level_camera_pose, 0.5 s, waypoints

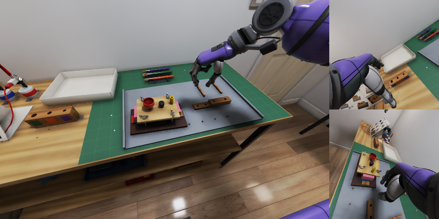R 139 253 361, -2 100 2, -96 -3 27, 24, tips 15 27 125, 24 66 125, 6 66 125, -10 40 66. L -433 92 201, 0 100 0, 24 0 -97, 96, tips 15 12 123, 21 -106 124, 4 -106 125, -13 -107 122. Base. Head -14 48. Camera 419, 0 74 67, 100 0 0
R535563340498600502404497527024t500500500i500500500m500500500r500500500 L392523300500600500524500403096t500500500i500500500m500500500r500500500 B500500500 E500500

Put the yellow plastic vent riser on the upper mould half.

R549559344500600501404500527025
